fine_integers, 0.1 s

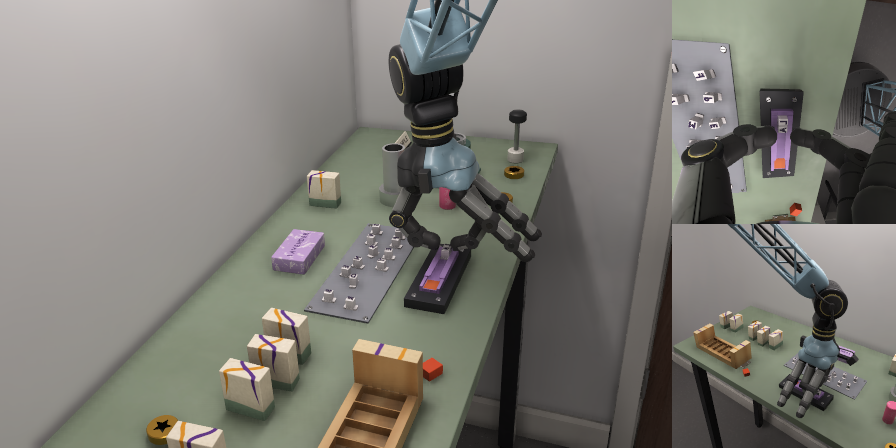R 559 -329 42, -11 3 -99, -96 26 11, 15, tips 0 -21 158, 30 125 157, 0 18 160, -30 125 157. Camera 563 624 606, 15 -87 -48, -99 -13 -7
55897,-32876,4193,18669,-24364,-1366,1534,0,-2075,15780,3034,12503,15664,0,1790,16017,-3034,12504,15662

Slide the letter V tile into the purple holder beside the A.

57658,-33848,5247,18588,-24373,-1376,1535,0,-2147,15783,3034,12493,15674,0,1740,16009,-3034,12494,15673
